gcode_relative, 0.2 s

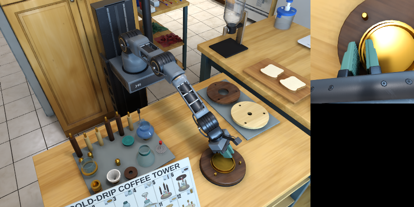R 781 88 909, 47 31 -83, 48 -88 -5, 15. Base. Camera 1201 -455 1837, -65 32 -69, 50 86 -7

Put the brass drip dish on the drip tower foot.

G91 G1 X0.0 Y0.0 Z0.0 A0.0 B0.0 C0.0 S17.7
